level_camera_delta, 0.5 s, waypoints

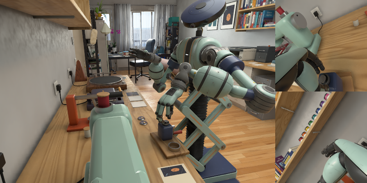R 12 93 1096, -12 -12 -99, -96 -25 15, 96, tips 15 -12 123, 21 106 124, 4 106 125, -13 107 122. L 113 337 670, -1 100 0, 72 1 69, 37, tips 15 -22 124, 23 -74 125, 6 -73 125, -10 -40 66. Camera 445, -1 30 95, 100 2 0

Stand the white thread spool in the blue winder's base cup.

R500500500500500500500 L500477499500500500498t500500500i500502500m500501500r500500500
